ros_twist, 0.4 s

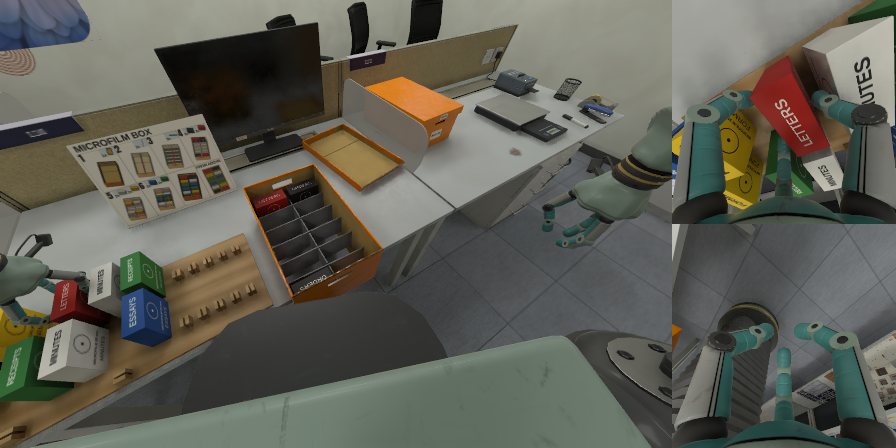R 291 -544 230, -2 1 -100, -86 -50 1, 28, tips 0 -22 147, 19 11 147, -19 11 147. L 393 588 99, 0 0 -100, 36 -93 0, 70, tips 0 43 147, 37 -22 147, -37 -21 147. Base. Head -10 52. Camera 97 -13 626, 60 -11 -79, -17 -98 0

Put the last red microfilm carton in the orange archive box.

right_twist: {linear: {x: 0.000, y: 0.000, z: 0.000}, angular: {x: 0.00, y: 0.00, z: 0.00}}
right_gripper: {position: 0.028}
right_thumb: {thumb_x: 0.000, thumb_y: 0.000, thumb_z: 0.000}
right_index: {index_x: 0.000, index_y: 0.000, index_z: 0.000}
right_middle: {middle_x: 0.000, middle_y: 0.000, middle_z: 0.000}
left_twist: {linear: {x: 0.000, y: 0.000, z: 0.000}, angular: {x: 0.00, y: 0.00, z: 0.00}}
left_gripper: {position: 0.059}
left_thumb: {thumb_x: 0.000, thumb_y: -0.017, thumb_z: 0.000}
left_index: {index_x: -0.016, index_y: 0.009, index_z: 0.000}
left_middle: {middle_x: 0.014, middle_y: 0.008, middle_z: 0.000}
cmd_vel: {linear: {x: 0.000, y: 0.000}, angular: {z: 0.000}}
head: {pan: 0.00, tilt: 0.00}
